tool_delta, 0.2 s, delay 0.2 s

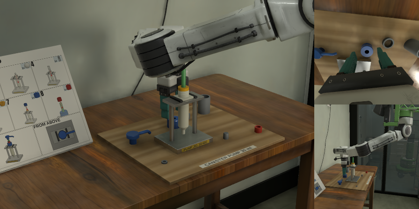R 39 602 1457, 0 100 0, 62 0 79, 61. Base. Camera 663, -1 37 93, 100 1 0

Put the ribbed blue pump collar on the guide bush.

R499501521 B500500500
